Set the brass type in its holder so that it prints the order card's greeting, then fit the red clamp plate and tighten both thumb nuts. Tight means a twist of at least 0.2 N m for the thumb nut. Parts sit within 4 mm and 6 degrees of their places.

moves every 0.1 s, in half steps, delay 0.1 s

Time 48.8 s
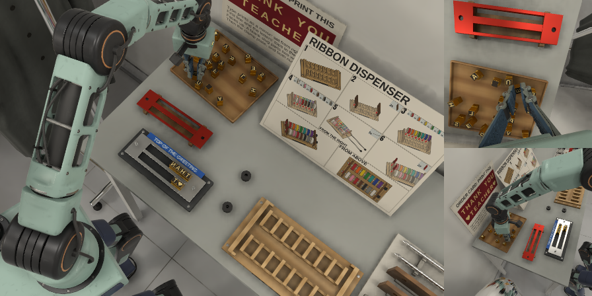C567 R488770426500600501403500525015e450651363

hold
R500496500
R500482500
R499464496500502500500
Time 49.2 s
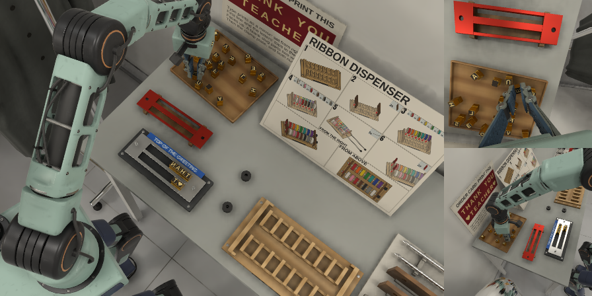C567 R488770426500600501403500525014e450651363

R497444481500514500500e477462478
R492434460500530500500
R486454427500554500500
R481482395498576500500
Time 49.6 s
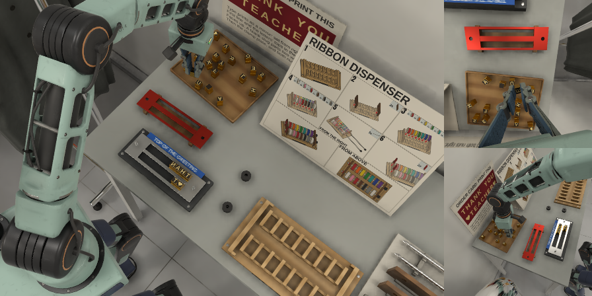C567 R486758420501600502408500540014e446643358

R480496379498588502500
R478496377498590502500
R478498379498590502500
R478498379498590502500
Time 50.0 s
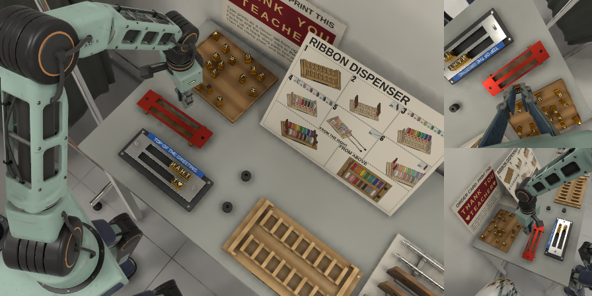C567 R481757394501600502452499588014e438630346

R478498377498592502500
R478498377498592500500
R477500381498588500500
R478504387498584502500e480476448
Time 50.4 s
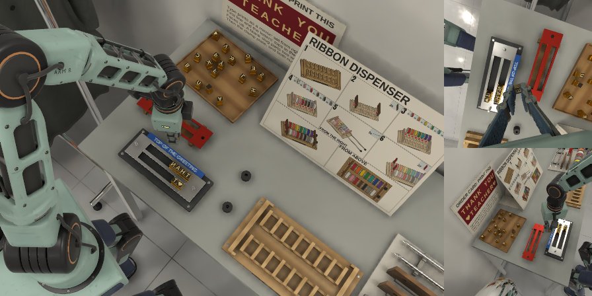C567 R476756368501600502519498598014e432621332

R483518410498568502500e490490476
R488532437498548502500e501502504
R497536467498524500500
R500530490
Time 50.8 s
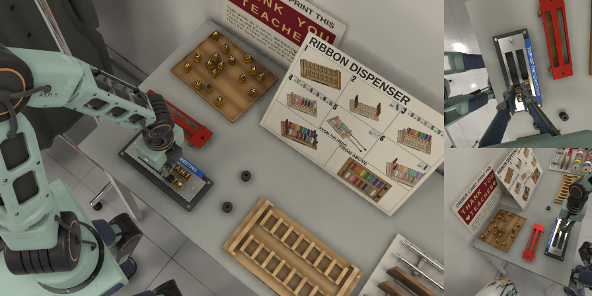C567 R472761350500600501561499580014e430617325

R500516498
R500504500500500500500
hold
hold
